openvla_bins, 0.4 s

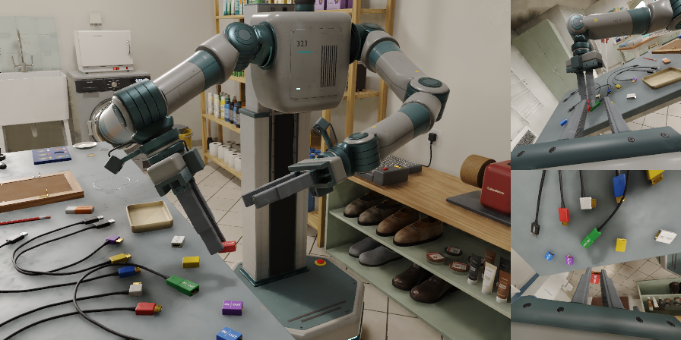R -67 123 753, 46 88 15, 4 -19 98, 21. L -1 55 820, -85 35 -39, -40 2 91, 40. Camera 418, -1 -95 -31

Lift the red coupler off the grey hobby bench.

135 103 147 110 82 99 0 128 128 128 128 128 128 80
